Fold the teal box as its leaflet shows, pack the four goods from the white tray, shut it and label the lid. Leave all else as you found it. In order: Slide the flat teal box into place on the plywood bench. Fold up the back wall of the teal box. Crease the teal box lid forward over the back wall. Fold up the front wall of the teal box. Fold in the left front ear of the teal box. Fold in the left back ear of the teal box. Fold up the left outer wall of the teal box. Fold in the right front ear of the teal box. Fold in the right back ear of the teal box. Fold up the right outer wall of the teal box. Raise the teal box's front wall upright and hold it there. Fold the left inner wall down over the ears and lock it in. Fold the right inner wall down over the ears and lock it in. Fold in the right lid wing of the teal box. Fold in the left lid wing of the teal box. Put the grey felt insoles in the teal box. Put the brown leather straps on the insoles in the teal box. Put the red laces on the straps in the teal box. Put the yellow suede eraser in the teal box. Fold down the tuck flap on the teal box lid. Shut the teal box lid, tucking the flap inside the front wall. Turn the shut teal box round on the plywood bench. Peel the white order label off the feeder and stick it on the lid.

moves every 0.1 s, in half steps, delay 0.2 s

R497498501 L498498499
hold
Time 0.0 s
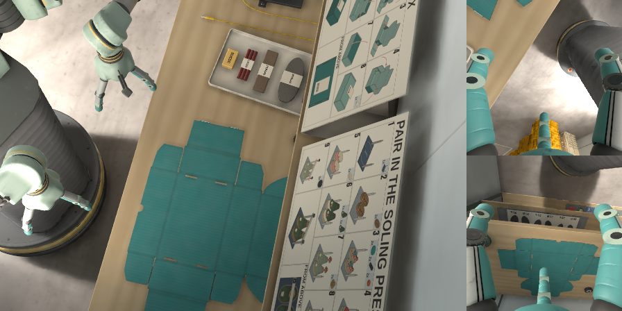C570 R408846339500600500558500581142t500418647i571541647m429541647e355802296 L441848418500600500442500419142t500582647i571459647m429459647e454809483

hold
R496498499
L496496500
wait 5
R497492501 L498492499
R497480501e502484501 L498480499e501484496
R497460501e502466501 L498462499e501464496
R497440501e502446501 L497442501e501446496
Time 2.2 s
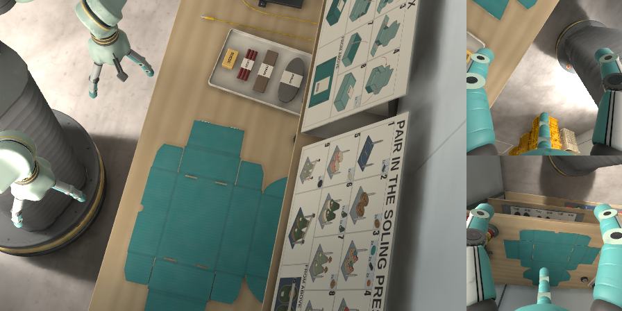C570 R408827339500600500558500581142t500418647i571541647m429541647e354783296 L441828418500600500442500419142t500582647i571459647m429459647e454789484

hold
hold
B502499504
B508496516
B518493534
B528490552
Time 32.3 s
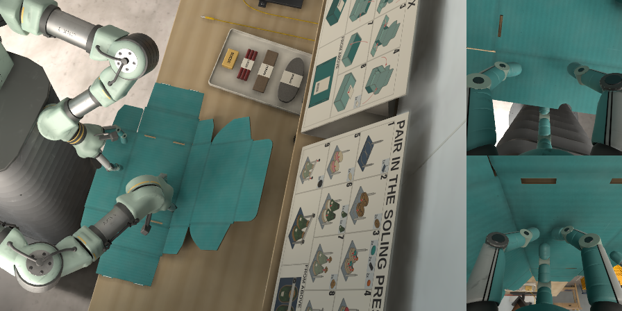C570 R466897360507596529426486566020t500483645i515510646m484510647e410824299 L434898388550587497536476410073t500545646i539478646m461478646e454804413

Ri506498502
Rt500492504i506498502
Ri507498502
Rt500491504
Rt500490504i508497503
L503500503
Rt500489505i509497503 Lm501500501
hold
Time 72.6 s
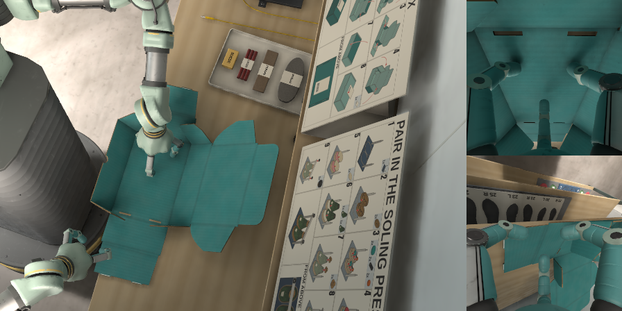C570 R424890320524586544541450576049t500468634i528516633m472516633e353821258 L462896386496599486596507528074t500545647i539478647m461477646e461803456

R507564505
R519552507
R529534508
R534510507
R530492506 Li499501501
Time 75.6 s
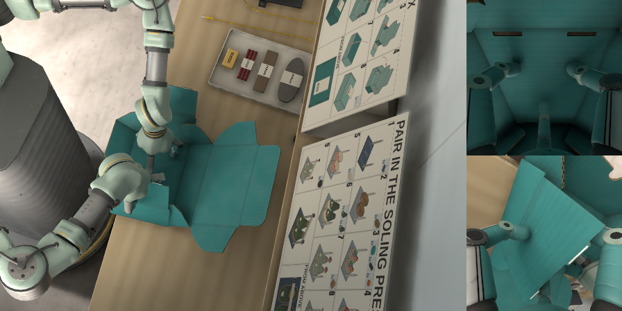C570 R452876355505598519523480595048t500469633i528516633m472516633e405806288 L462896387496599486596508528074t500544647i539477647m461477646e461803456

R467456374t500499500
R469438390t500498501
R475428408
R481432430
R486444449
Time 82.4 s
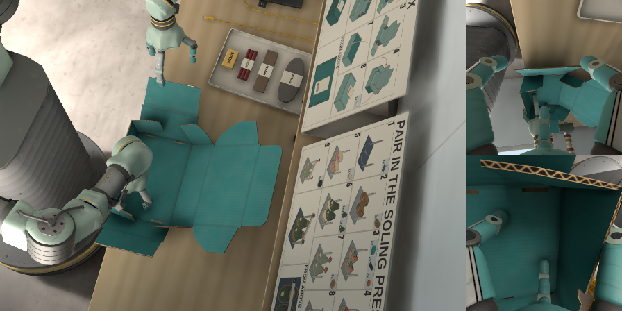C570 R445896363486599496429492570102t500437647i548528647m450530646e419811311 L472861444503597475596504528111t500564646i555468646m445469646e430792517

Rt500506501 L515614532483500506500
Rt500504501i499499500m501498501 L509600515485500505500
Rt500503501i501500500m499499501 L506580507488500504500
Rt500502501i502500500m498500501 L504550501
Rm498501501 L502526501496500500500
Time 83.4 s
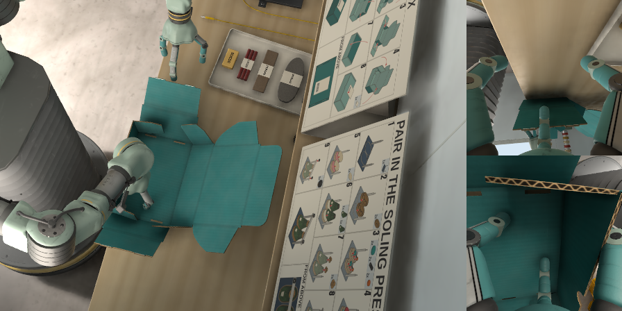C570 R446896363485599497429492570096t500440646i548529647m455526646e418811310 L476885454498593462596512526111t500564646i555468646m445469646e429804520

R492520499502498512500
R492520499502498516500
R494518500501498518500i501500500 L499498497
R494518498501498520500
R494518498501498520500
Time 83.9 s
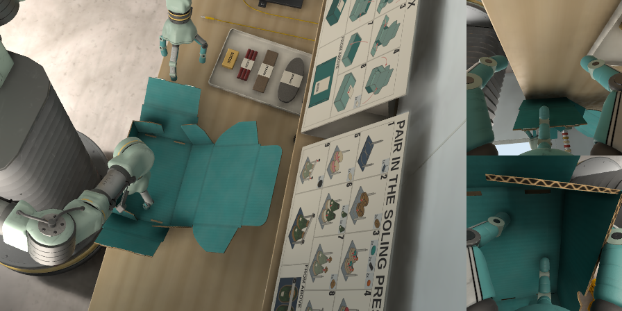C570 R446896363484599496429491570096t500440646i549529646m455526646e419811312 L476885454498593462596512526111t500564646i555468646m445469646e429804520

R494518500503498520500
hold
hold
hold
hold
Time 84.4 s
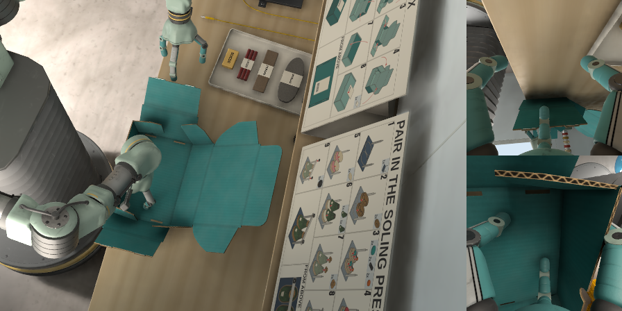C570 R446896363478597494429489570097t500440646i550529646m455527646e420810315 L476885454498593462596512526111t500564646i555468646m445469646e429804520

R492520499504498517500
R493520497502498522500
R494518498500498526500
R494518498500498528500
R494518498501500529500
R494518500501500529500
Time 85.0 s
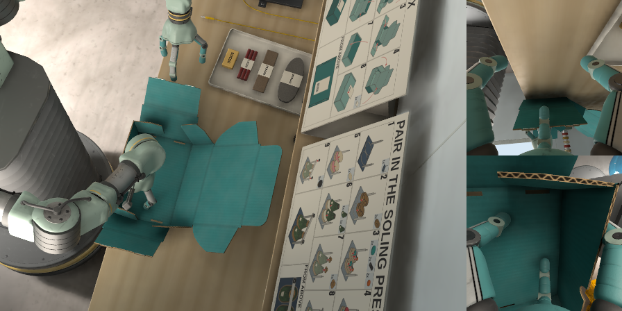C570 R446895363473596492430486570098t500440646i550530646m454528646e422810319 L476885454498593462596512526111t500564646i555468646m445469646e429804520

hold
hold
hold
hold
hold
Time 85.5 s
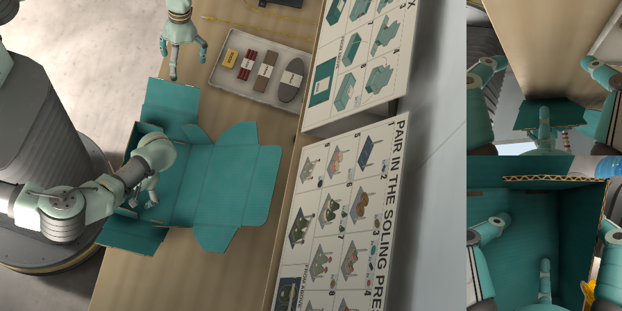C570 R447895363465593489431482571099t500441646i551530646m454528646e423811323 L476886454498593462596512526111t500564646i555468646m445469646e429804520

L500500483498504499500t500508500i507496500m493496500
L503500467494510498500t500516500i514492500m486491500
L503500450489512500500t500516500i515491500m485491500
L505498439484514502500t500510500
L505492429478514506500t500505500i504498500
L505488422472514510500t500502500
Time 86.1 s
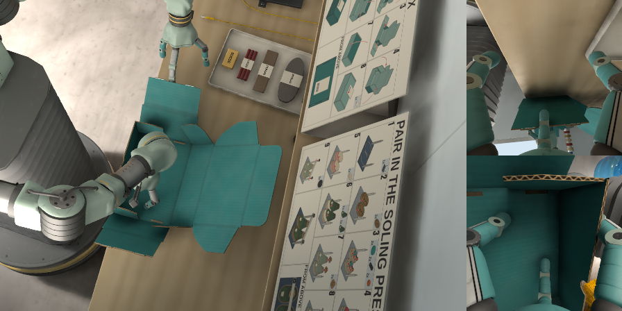C570 R447895363465593489431482571099t500440646i551530646m454528646e423811323 L477886450497591459597513522142t500579646i569460646m431460646e432805517

L506486416468514515500
L507488414467512517500
L507492412469512518500
L512498412469510518500
L517506410471510518500
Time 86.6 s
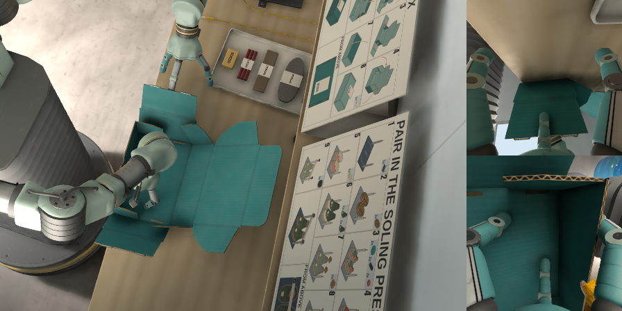C570 R447895363465593489431482571099t500440646i551530646m454528646e423811323 L478884435486582444597523510142t500582646i571459646m430459647e439808510

L520512409473508519500m499500500
L522514409474508517500
L522516409474508517500
L519514411474508516500m499500500
L513512410476506516500
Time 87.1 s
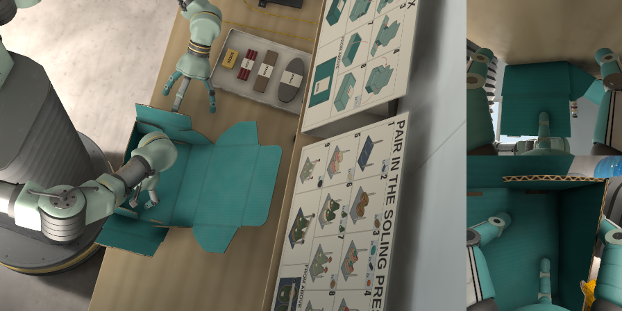C570 R447895363465593489431482571099t500441646i550530646m454528646e423811323 L481885418473568432594535498142t500582646i571459646m429459647e448817497

L504508411479504515500
L493502415482504512500
R488522497506498511500 L479496429484504507500m499502500
L467490448486506498500e504510484
L457486474487508490500e491500518
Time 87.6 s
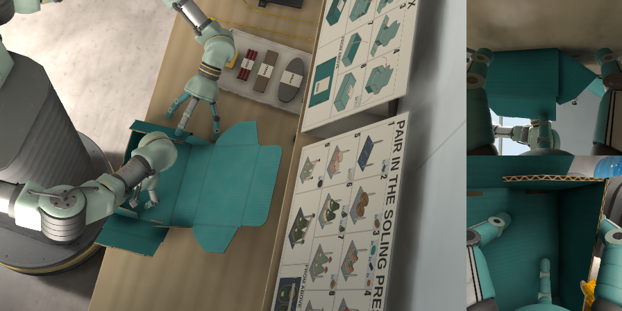C570 R447895363465593489431482571099t500441646i550530646m454528646e423811323 L483887402464553424589543488142t500582646i571459646m429458646e453826484

L450484495489508485500e485492537
L447482509492508484500t500498501
L447484513493506484500t500497501m502501501
L452486513496506488500m503501501
L457488511497504490500t500496502
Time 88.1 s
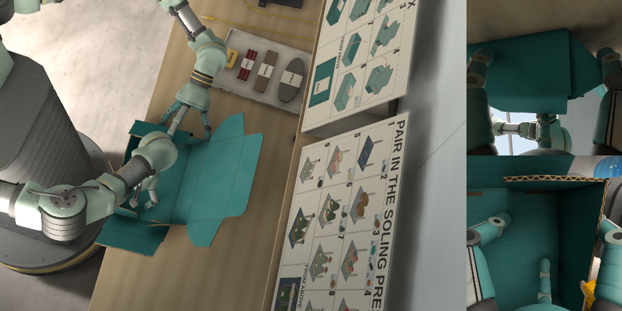C570 R447895363464593489431482570099t500441646i550530646m454528646e423810324 L475884398464549421591536481142t500584646i571459646m427459646e450825490

L470492505m504500501
L481494503500502496500t500496502
Lt500495502
L494498498m503500501
hold
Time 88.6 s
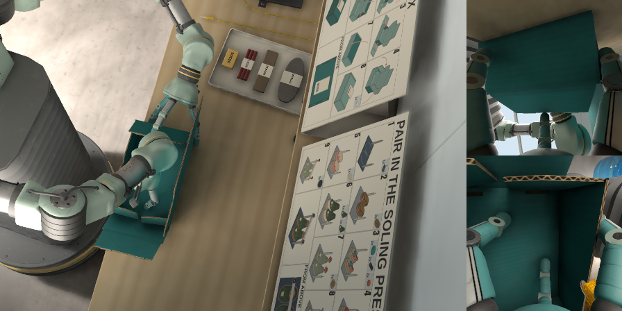C570 R447895363464593489431482570099t500441646i550530646m454528646e423810324 L469882400465550421593531478142t500584646i571459646m429460646e447824495

Lt500495502
Lt500496501i496502500m505502500
L501502498501502498500t500498500i489506500m511506500
L503504499500502496500m511506500
L506506500i491506500m512506501
L507506499500502494500i490506500m512507501
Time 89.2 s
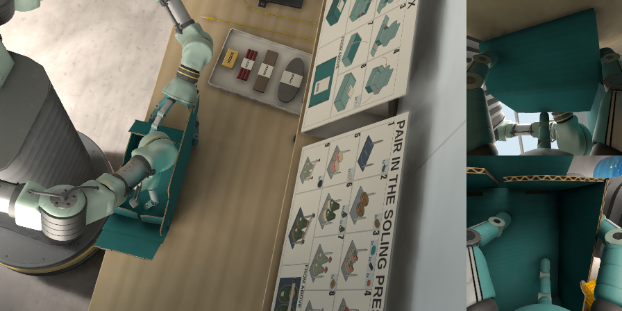C570 R447895363464593489431482570099t500441646i550530646m454528646e423810324 L469882400465550421593530478137t500583646i562464647m436463646e448824495

L509506499500504494500t500499501i490506500m512507501
L509506499500504494500i490505500m512507501
L509506499498504495500i490505500m511507501
L508506497500504496500i496502500m511506500
L508506497500504496500i496502500m510506500
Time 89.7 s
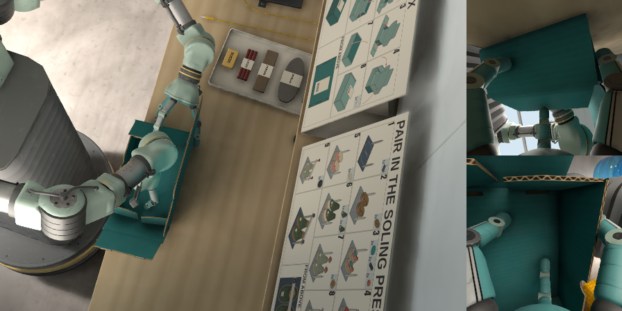C570 R447895363464593489431482570099t500441646i550530646m454528646e423811324 L470884400465551421593526475118t500582646i549472647m446469647e448825494

L508506497500502494500t500496500m501501500
L510506497500502494500t500482503i482511497m517510499
L509506499499502493500t500467503i466520490m534520493
L508506497500502494500t500457500i457525482m547528484
L506506496500502496500t500467499i466519486m533520489
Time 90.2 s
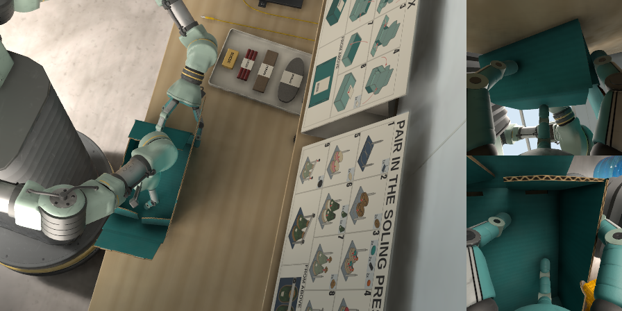C570 R447895363464593489431482570099t500441646i550530646m454528646e423811324 L472885400465551421594523473090t500570649i536479645m459476646e448826493

L504504491500502496500t500467494i473515482m522512492
L502504490t500469493i481511483m514506494
L500504489500500496500t500470493i486508484m510506485
L501504492500500496500t500484496i506498499m506506486
L500506496500502496500t500494499i509494504m501503491
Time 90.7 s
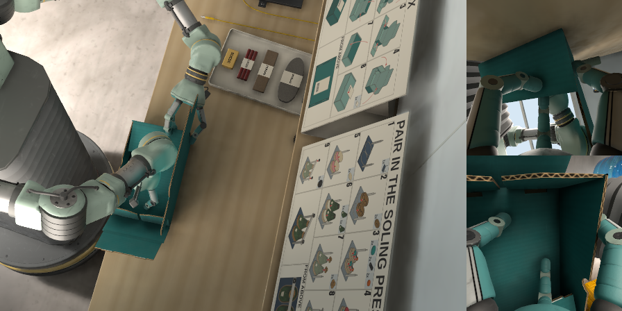C570 R447895363464593489431482570099t500441646i551530646m454529646e423810324 L475886400466552422594520472035t500545647i506497625m480487640e449826491

L501506498500504496500t500499500i511493506m497498499
L503506497500504496500t500503500i506495502m496496501
L504506495500504496500t500503499i506496502
L503506497501504496500t500503500i505497502m498496501
L503504497501502496500t500503500i505497502
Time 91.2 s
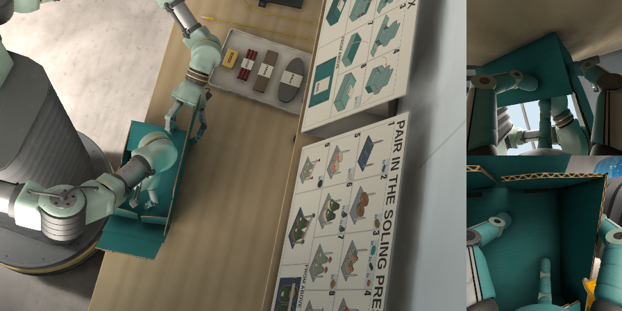C570 R447895363464593489431482570099t500441646i551530646m454529646e423811324 L475887400466552422594516471049t500548646i518490630m473486634e449827490

L503504499501502496500
Lt500499499i510494505m498497501
Lt500495499i516491514m490493512
Lt500498500i516491513m486490512
Li515491510m484488512
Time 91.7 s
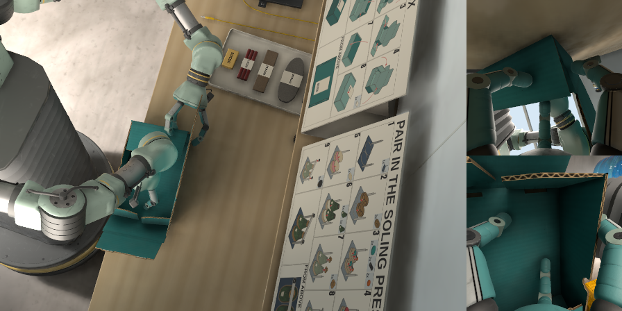C570 R447895363464593489431482570099t500441646i551530646m454529646e423811324 L476887400466553422594515469063t500548646i529484637m468482637e450827490

Lm487490506
R499498497500500500500
Lt500502500
Lm501501500
L498496499m504503499
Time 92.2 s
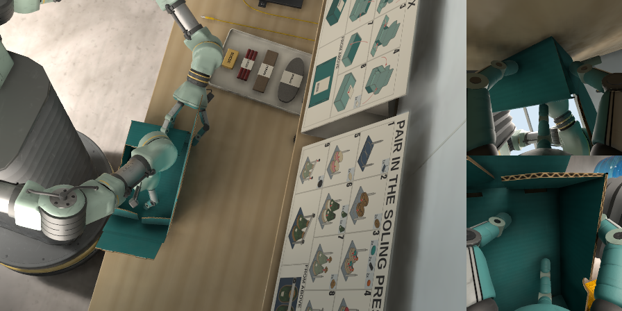C570 R447895363465593488431483570099t500441647i551530646m455529646e423810324 L476888400466553422594515469090t500548646i543475647m448469650e450827490

Lm506504498
R496500500 Lm507504498
R494502500501500503500 Lm507504498
R489514500505500509500 L498500499m507504498
R486524498507500514500 L499502497m507504499
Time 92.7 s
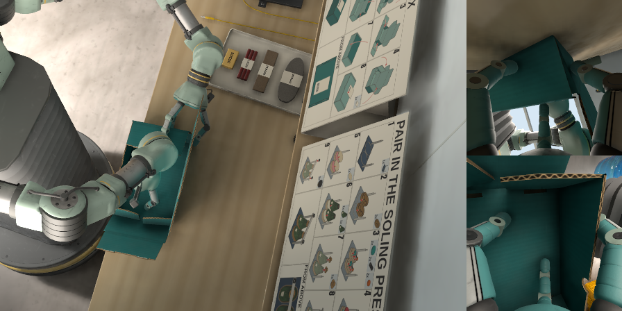C570 R447895363465593489431483570099t500440647i551530646m453528646e423810324 L476887400466553422594515469088t500550646i543475647m452472647e449827490

R486526498509500515500
Lm506503499
R486528497
Lm506503499
Lm506503500
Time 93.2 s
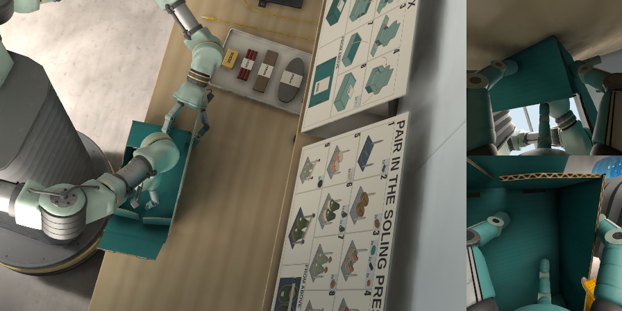C570 R447895363463592489432481570100t500439646i551530646m452528646e423811324 L476887400466553422594515469085t500550646i543475647m456475646e450827490

hold
hold
hold
hold
hold
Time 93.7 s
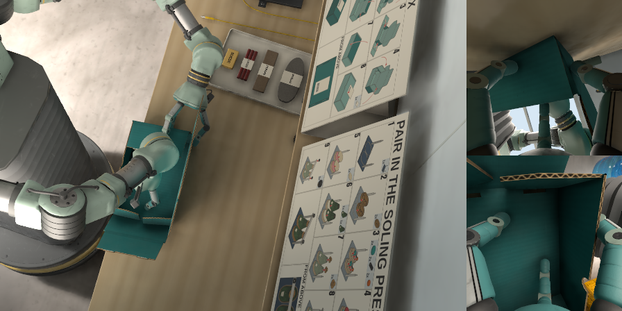C570 R447895363463592489432481571100t500439646i550530646m452529646e423811324 L476888400466553422594515469084t500550646i543475647m457475646e450827489

L501496507514492497500t500503500i502499500m502501501
L502492516530484495500m502500501
L503488525542476491500i502499500m501500501
L500484526547472491500
L497480524548470489500
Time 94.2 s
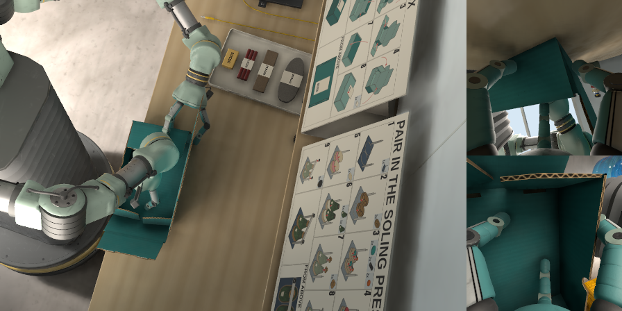C570 R447895363463592489432481571100t500440646i551530646m453529646e423811324 L477887402472562427596516476088t500553646i545474647m455474647e450822492

L493480523548468489500m503501500
L482480517544468492500
L471484512542468498500
L460484508540468501500
L455486504540470503500m504500499e510440474
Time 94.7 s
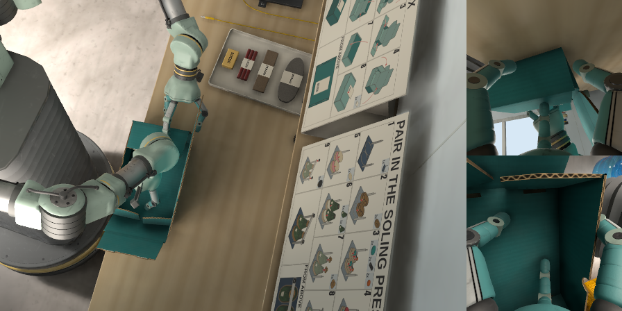C570 R447895363463592489432481571100t500440646i551530646m452529646e423811324 L475885406489582444599514501089t500553646i545474647m454474647e450806494

L460486499538472498500e512456470
L469486492537474493500e515468463
L477484487537478489500m502499500
L483484484536478486500m501498500
L483484482536480485500m500498501
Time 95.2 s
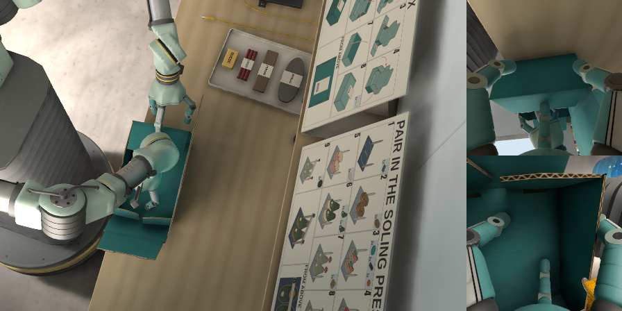C570 R447895363463592489432481571100t500440646i551530646m453529646e423811324 L469882407498593464597510521087t500553646i545474647m457475646e452796488

L485486483533480483500
L489488485524484488500m499498501
L493494491m498499500
Lm498499500
L499500497503500499500m497499500
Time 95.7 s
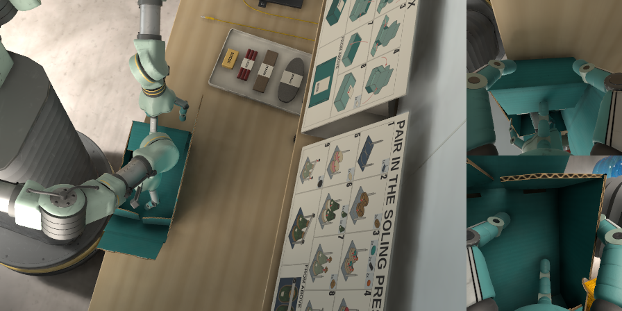C570 R447895363463592489432481571100t500440646i551530646m452529646e423811324 L466880405509598483594497533088t500553646i545474647m457473647e456789476

hold
hold
L500500494501500498500t500496500i496502500m503503500
L499502491500500496500t500495500m504503500
L501504487498500495500t500495500i496503500
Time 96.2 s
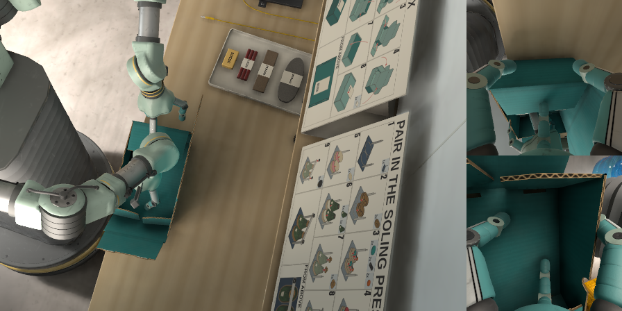C570 R447895363463592489432481571100t500440646i551530646m452529646e423811324 L466880405510598484594496533088t500552646i545474647m455473646e456789476

L502506486498500495500t500495500i496503500m504503500
L502508486498498495500t500495500i496503499m504503500
L502508486499498493500t500495499i496502498m504503499
L502510486499498493500t500495496i496502496m504503498
L504512484499500493500t500495495i495503494m506504494
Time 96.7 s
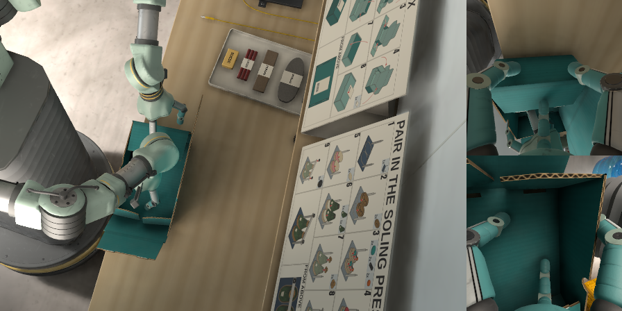C570 R447895363463592489432481571100t500440646i551530646m452529646e423811324 L467881403513598482594494534073t500544646i538478646m461476646e457790474

L505518487499500491500t500495494i495503494m505504494
L508524490503498488500t500495494i496502494m505504494
L510530496505498487500t500495494i496502494m505504494
L512532498506498485500i496502494m505504494e508512469
L513534499508498486500i496502496m505504495
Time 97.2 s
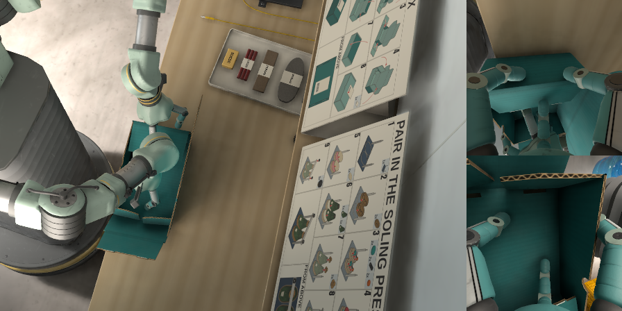C570 R447895363463592489432481571100t500440646i551530646m452529646e423811324 L468884401519596482593488534058t500536638i531482637m467480638e458792471

L513534499507498483500t500499499i495502498m502502500
L513530499509496484500t500499498i495502499
L513528499506496485500t500497497i496502499m500501502
L513524499508498486500t500497498i496502499
L513522499506498485500t500496498i495503499
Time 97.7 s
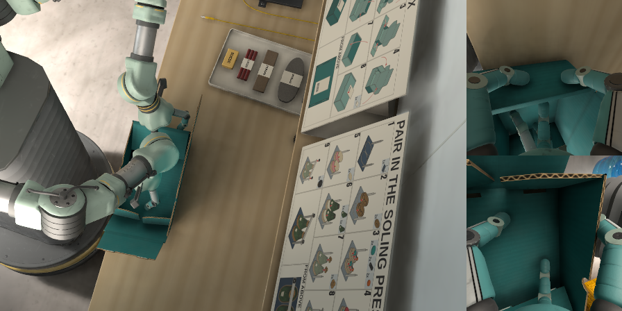C570 R447895363463592489432481571100t500440646i551530646m452529646e423811324 L471890401528595486591478535050t500533634i526485633m469481636e459794466

L513520501509498484500t500497500i495502500
L513520501506498485500i495502500
L511516500505498487500i495502500
L511514500504498489500t500499500i495502500
L509510499504498491500i495502500
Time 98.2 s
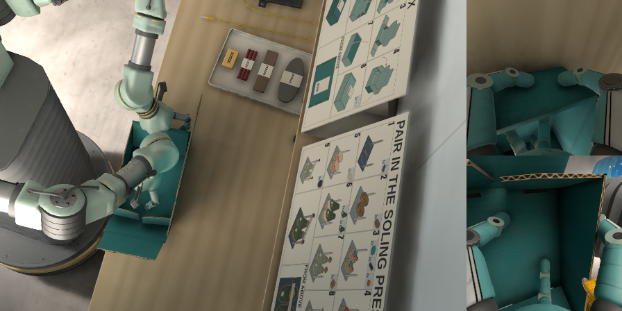C570 R447895363463592489432481571100t500440646i551530646m452529646e423811324 L473894401537592490588468535043t500529633i520489633m468481636e460797462

L509510499503498493500t500493500i495502500
Lt500494500i495502500
Li495502500
L503502499501500498500t500497499i495503499
Lt500497500i495503499
